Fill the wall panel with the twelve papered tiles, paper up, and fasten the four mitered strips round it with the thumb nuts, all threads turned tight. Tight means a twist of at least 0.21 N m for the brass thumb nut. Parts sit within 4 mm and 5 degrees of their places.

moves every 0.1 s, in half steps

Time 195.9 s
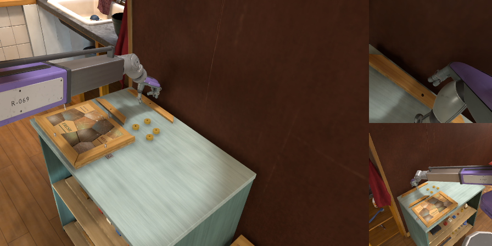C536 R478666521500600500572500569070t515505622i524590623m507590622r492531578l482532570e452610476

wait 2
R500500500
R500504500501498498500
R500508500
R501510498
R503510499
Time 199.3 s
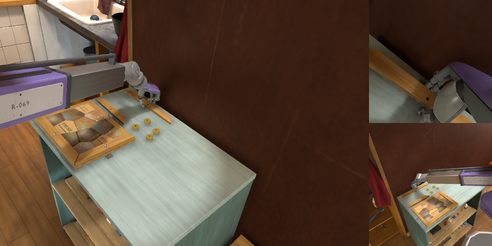C536 R479674521501600500571500570038t515518622i524570623m507571622r492531578l482532570e453617476

Rt500504500i500495500m500496500
Rt500504500i500495500m500496500
Rt500504500i500495500m500496500
Rt500504500i500495499m500496500
Rt500499500i500500499m500496500
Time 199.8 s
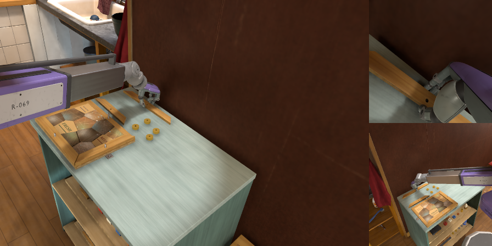C536 R479674521501600500571500570029t515521622i524565623m507566623r492531578l482532570e453617476

R499498497t500501500i500499500m500501500
Rt500508498i499496499m499499499r500500499l501500500
Rt501516497i499492499m499496498r500499496l501499497
Rt501519495i498490498m499492497l502499496
Rt502517496r500499496
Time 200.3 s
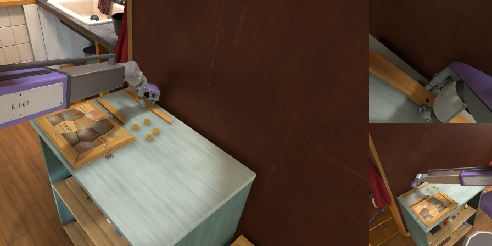C536 R479674521501600500571499570027t515523622i524565623m506566622r492530575l483531567e452617476

Rt502517496i498489498m500491498r500499496l502500496
Rr500499496l501499496
Rm500492498r500499496
Rt502518495m500493497r500499496l501499496
Ri499491498r500499496l501500496
R501484498
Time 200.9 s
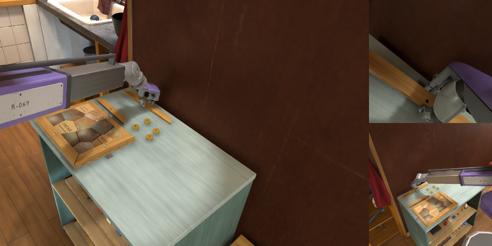C536 R479674521501600500571500570027t515522622i523563623m506564622r492529570l484530560e452617476

R501460498r500499496
R498434495500494500500r500500496l500500498
R491418490499484502500
R484426482499468502500
R476456475500450500500i499491498r500500497l500501500
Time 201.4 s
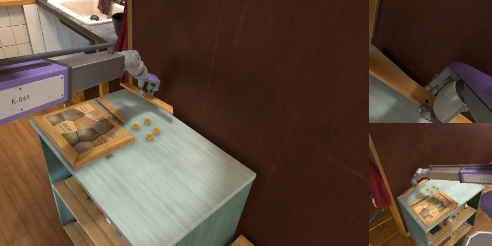C536 R477660520500600500564500577027t515522622i523563623m506564622r492528566l483530557e453605473

R467482466502436501500
R461494459502432501500
R458498456500430500500
R458498456500432500500
R460500457499432502500
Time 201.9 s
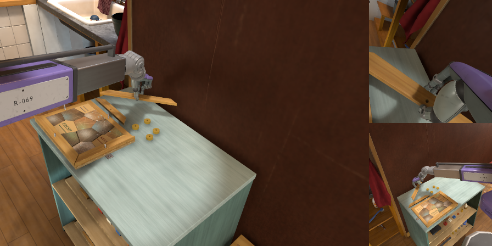C536 R468658511501600500512500599027t515522622i524563623m506565622r492528564l483531556e457603460

R463500460499432502500
R465500465499430502500
R469498467499430502500
R470498470499432502500
R470498468499430502500
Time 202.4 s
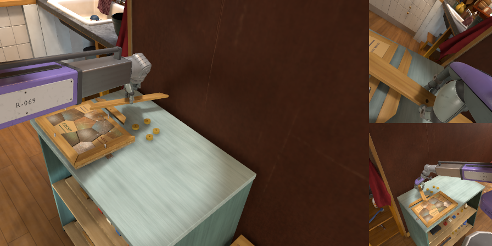C536 R460658502501600500455500589027t515522622i524563623m506565622r492528564l483531557e463603457

R472500468499432502500
R473500471499430502500
R476500475497430501500
R477500477497430501500
R481500479497432501500
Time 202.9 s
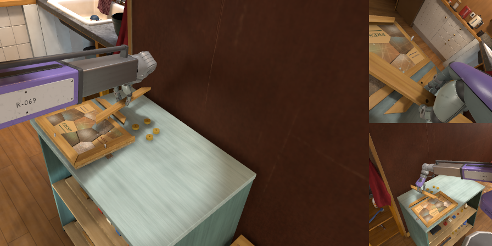C536 R453658496501600501413500549027t515522622i524563623m506565622r492528564l483531557e467603463

R483500479497430501500
R481498479497432501500
R478498475497430501500
R473500471498432499500
R471500470498430499500
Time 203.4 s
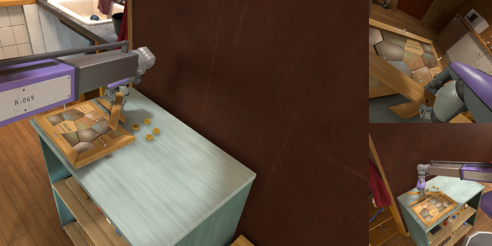C536 R448658491500600501400500493027t515522622i524563623m506565622r492528564l483531557e465603473

R470500470498432499500
R471498470497434501500
R475500472498442499500
R478504475498448499500
R483512479498458499500
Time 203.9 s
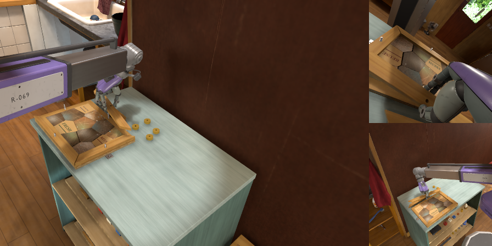C536 R442659484500600501417501444027t515522622i524563623m506565622r492528564l483531557e453603479

R487518486498470499500t503519495m499494498
R491518490498482499500
hold
hold
R501496498500500500500
hold
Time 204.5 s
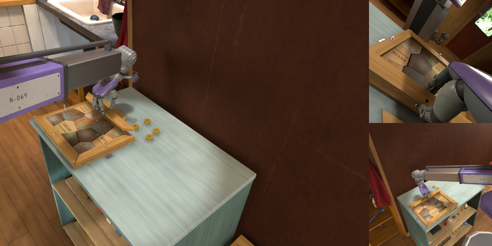C536 R440662483500600500427500432027t515522622i524563623m506565623r492528564l483531557e449606481

R501498498
R501502498
R503506499
R501506498
R501506498
R499506497
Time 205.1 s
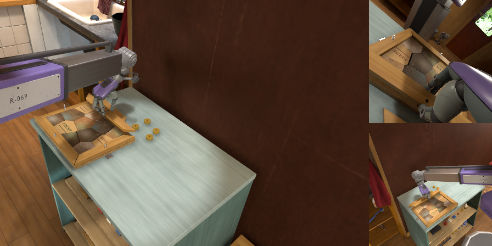C536 R440663483500600500427500432027t515522622i524563623m506565623r492528564l483531557e449608481

R501508498
R501506498
R501506498
R499504497
R499504497
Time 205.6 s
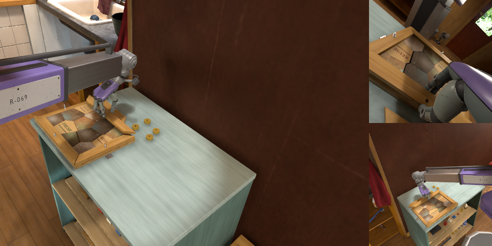C536 R440666483500600500427500432027t515522622i524563623m506565623r492528564l483531557e450610481

hold
hold
hold
R501500498
R501502498
R501506498
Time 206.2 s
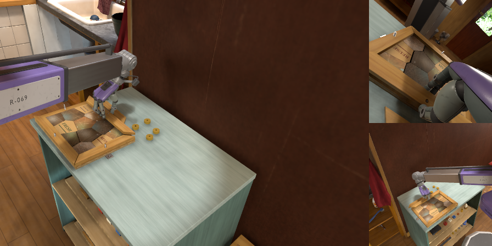C536 R440666483500600500427500432027t515522622i524563623m506565623r492528564l483531557e450610481

R501506498
R499506497
R499506497500502500500
R498506499
R500506500
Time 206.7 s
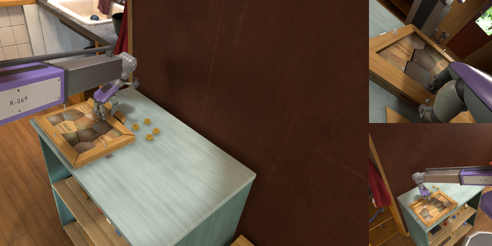C536 R440669483500600500426500432027t515522622i524563623m506565623r492528564l483531557e450612481

R501504498
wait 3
Rt502514497i499493499m500496499
Rt501505499i500498500m500499500r500500499
Rt500499500i500501500m500501500r500500501
Rr499500500
Rt500499500i500501500m500501500r500500499
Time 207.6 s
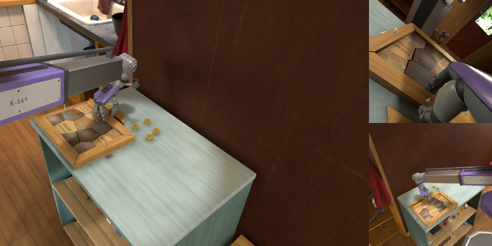C536 R440670483500600500426500432031t515520622i524565623m506566623r492528565l483531557e450613481

Ri500501500m500501500r500500499
Rt500497500i500504500m500503500
Rt500495500i500507500m500508500r500500503l500499504
Rt500497500i500509500l500500504
Rt501500500r499502509l499500509
Rt500503500l500500505
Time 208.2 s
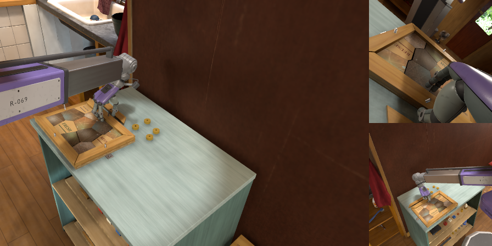C536 R440669483500600500426500432043t515516622i524574623m506574623r492529569l483531561e450613481

Ri500501500r499501505l500501508
Rt500503500r500501503l500501506
Rr500501503
Rr500501502
Rr500501502l500501502
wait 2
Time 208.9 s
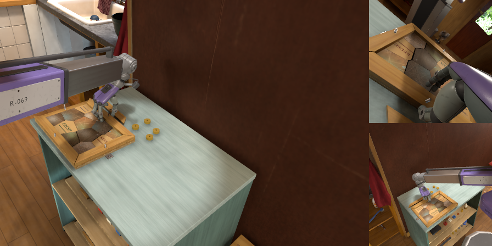C536 R440669483500600500426500432040t515520622i524575623m506574623r492531578l482532570e450613481

R499474497t500501500i500499500
R500450500500506500500
R499440506500528500500
R500450511500554500500
R501468518502578501500
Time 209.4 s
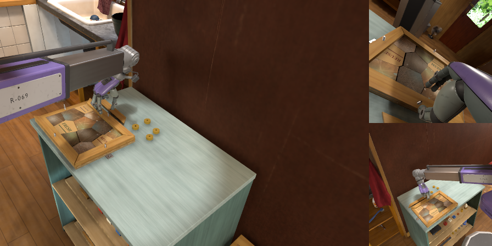C536 R440660484500600500416500446039t515520622i524574623m506574623r492532578l482532570e452605479

R500484520502590501500
R501496522502596501500
R500498520500596500500
R500500520502596501500
R499500522502596501500
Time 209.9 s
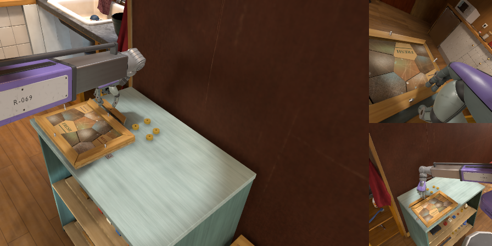C536 R440658490500600499402500522039t515521622i524574623m506574623r492532578l482532570e458603465

R501500522503598499500
R501498522503596499500
R500498520503594499500
R500498520503596499500
R499498522503598499500
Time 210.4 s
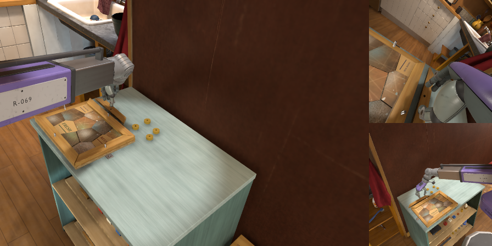C536 R440658495500600499449501586039t515521622i524574623m506574623r492532578l482532570e448602451

R499498522503596499500
R501498522501596498500
R499498522501594498500
R499498522502592496500
R498500521503586497500
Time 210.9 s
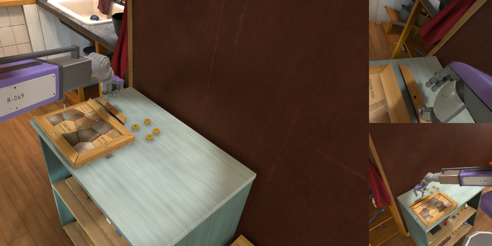C536 R440658501499600499528501596039t515521622i524574623m506574623r492532578l482532570e430602450

R500502520503576497500
R500508515501564498500
R502516512499548497500
R501520507499534497500
R499514502501520498500
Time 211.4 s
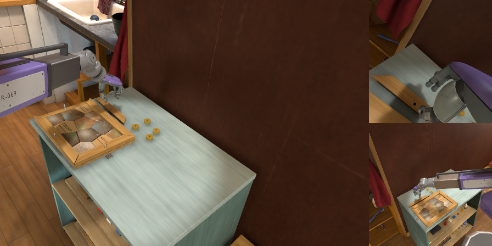C536 R440661505500600500571500571039t515521622i524574623m506574623r492532578l482532570e419605458

hold
R501498498
hold
hold
hold
R501518498
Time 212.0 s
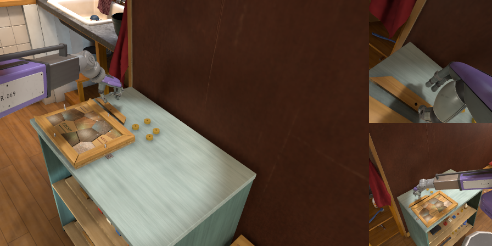C536 R440662505500600500573500568039t515521622i524574623m506574623r492532578l482532570e418606459

R501538498
R501550498
R499548497
R501538498
R501528498
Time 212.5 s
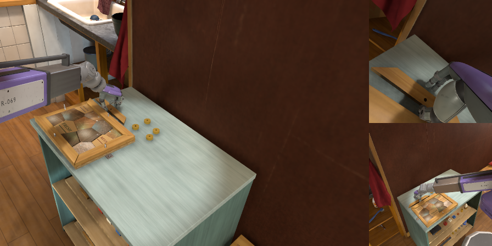C536 R440673505500600500573500568038t515521622i524574623m506574623r492532578l482532570e418615459

R501514498
hold
hold
hold
Rt500502500i500494500m501498500
Rt500505500i500491500m501495500
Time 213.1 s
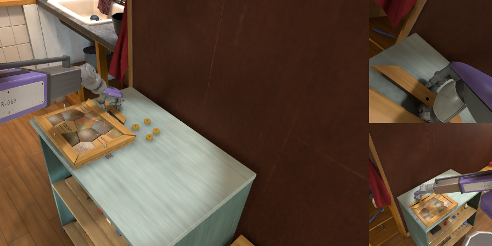C536 R440674505500600500573500568037t515521622i524573623m506574623r492532578l482532570e419616459

Ri500491500
Rt500505500i500491499m500495500
Rt500500499i500496499m500495500
Rm500495500
Rt500501499m500495500
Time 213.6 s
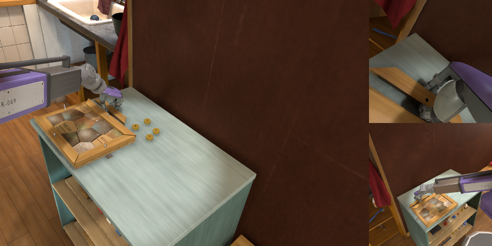C536 R440674505500600500573500568030t515522622i524566623m507567623r492532578l482532570e418616459

Rt501507499i499496499m500499499r500500499
Rt501514497i499493498m499497498r500499496l501500498
Rt502520495i498490498m499494497l501499496
Rt502520495i498489498m499492497r500499496l502499496
Rr500499496l502499496
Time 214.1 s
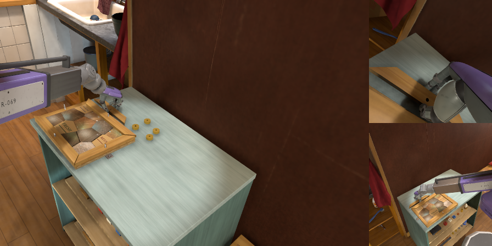C536 R440674505500600500573500568027t515524622i524565623m506566623r492531575l482531567e418617459

Rt502518495r500499496l502500496
Rr500499496l501499496
Rr500499496l501499496
Rr500499496l500499496
R501482498
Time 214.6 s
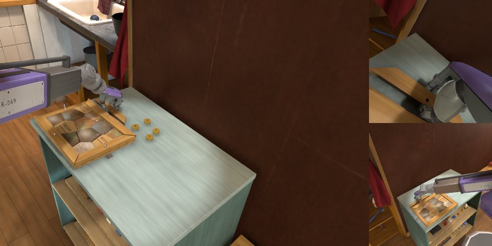C536 R440674505500600500573500568027t514523622i524565623m506566622r492529569l484530560e418616459

R501458498r500499496
R495432496500506500500r500499496l500501498
R487416494500512500500
R471428492500528500500r500500496
R452458486499546502500
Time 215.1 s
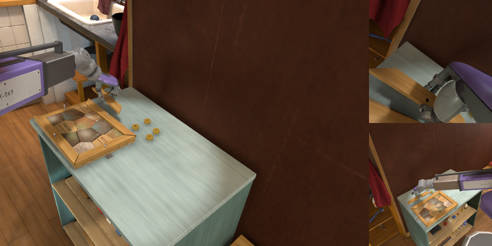C536 R437659504500600500581500558027t514523622i524564623m506566622r492528565l483531557e415604460

R438484482500562500500
R434496480498566499500
R434498480498566499500
R434498480500566500500
R436500481500566500500
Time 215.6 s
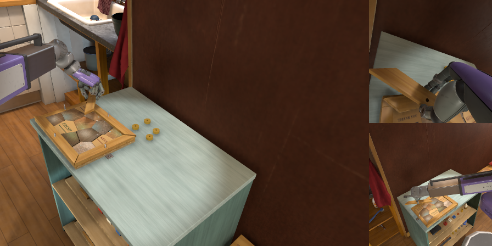C536 R421658500500600501600500507027t514523622i524564623m506566622r492528565l483531557e395603468

R434500480498566499500
R434500480497566501500
R436498481499564502500
R438500482499564502500
R442500484497560501500
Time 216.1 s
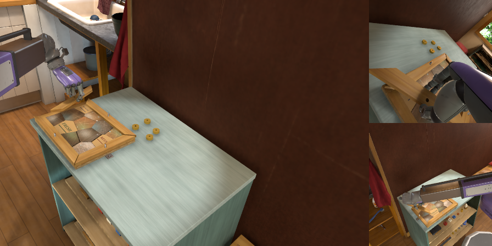C536 R405658495500600501588500453027t514523622i524564623m506566622r492528565l483531557e382603478

R445502485497554501500
R454504487499546502500
R466512488500536500500
R475522492500526500500
R485520494499516502500
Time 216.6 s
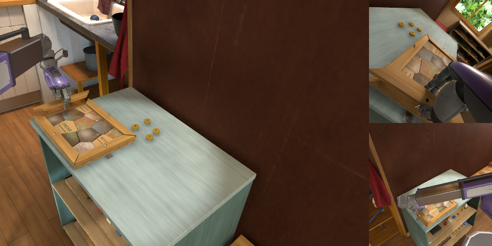C536 R396661493501600500569500428027t514523622i524564623m506566622r492528565l483531557e377605485

R493512497
hold
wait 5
R503498499
hold
hold
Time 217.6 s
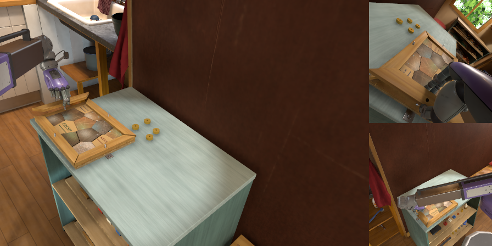C536 R395662492500600500568500426027t514523622i524564623m506566622r492528565l483531557e377606485

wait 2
R500502500
R502506501
R503508499
R501508498
R501508498
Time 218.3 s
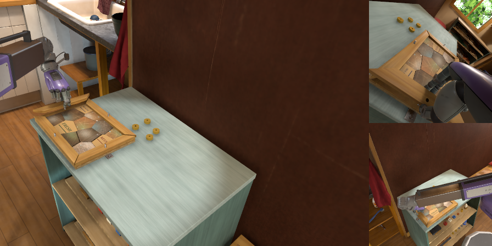C536 R395664493500600500568500426027t514523622i524564623m506566622r492528565l483531557e377608486

R501508498
R501506498
R501504498
R501504498
R501504498
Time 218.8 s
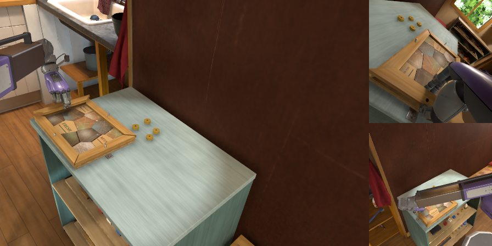C536 R395666493500600500568500426027t514523622i524564623m506566622r492528565l483531557e377610486

Rt501519495m500494498r500501498
hold
hold
hold
R501498498500502500500
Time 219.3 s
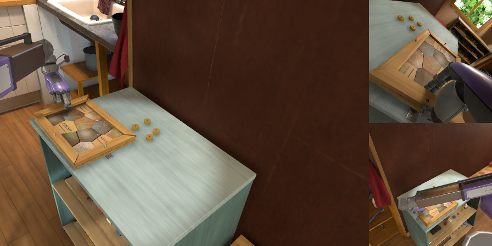C536 R395666493500600500568500426027t513523622i524564623m506566623r492529564l483531557e377610486

hold
R501498498500502500500
R501500498500502500500t504519495m500493498
R501502498
R501506498
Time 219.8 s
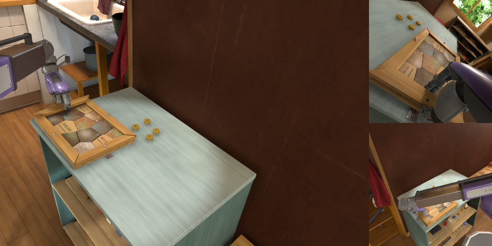C536 R395667493500600500566500425027t513523622i524564623m507566623r492529564l483531557e377610486

R500506500
R500508500
R501498498
hold
hold
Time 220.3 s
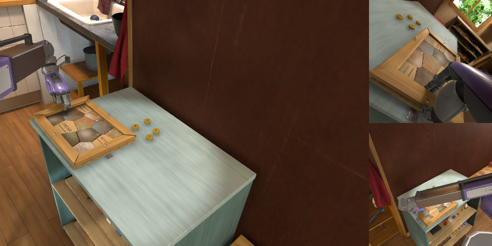C536 R395667493500600500566500425027t513523622i524564623m507566623r492529564l483531557e377611486

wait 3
Rt505519495i499490498
R500498500500502500500
hold
R501498498500502500500
R501498498500502500500
R501502498
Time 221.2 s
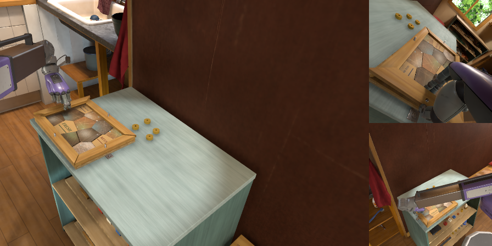C536 R395667493500600500565500424027t515523622i524564623m507566623r492529564l483531557e377611487

R501506498
R501508498
R501508498
R501508498
R501498498
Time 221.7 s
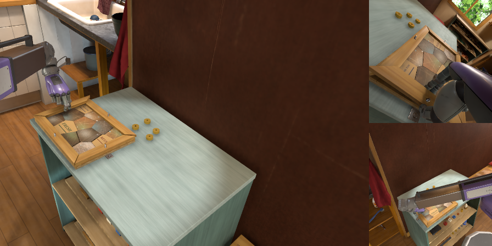C536 R395668492500600500565500424027t515523622i524564623m507566623r492529564l483531557e377612487

hold
hold
hold
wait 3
R500498500500498500500
R500498500500494500500
